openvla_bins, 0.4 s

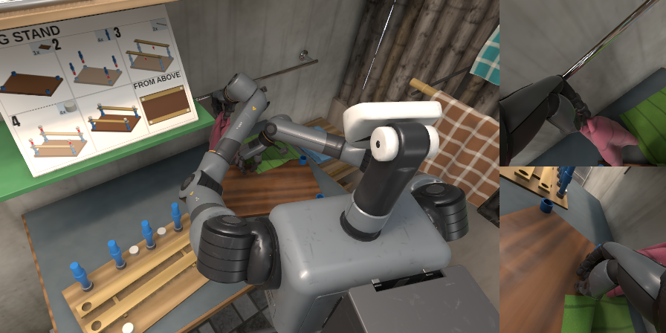R -5 12 1247, -7 69 72, -98 9 -18, 11, tips 17 33 123, 25 60 125, 6 60 125, -14 60 121. L -88 -192 1191, -11 64 76, 53 68 -50, 0, tips 9 -33 122, 23 -39 121, 6 -48 125, -13 -48 121. Base. Camera 1730, 7 -70 -71

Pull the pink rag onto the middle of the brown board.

128 128 128 128 128 128 26 128 129 129 128 128 128 128 128 128 128 128 128 128 128 128 128 128 128 0 128 128 128 128 128 128 128 128 128 128 128 128 128 128 128
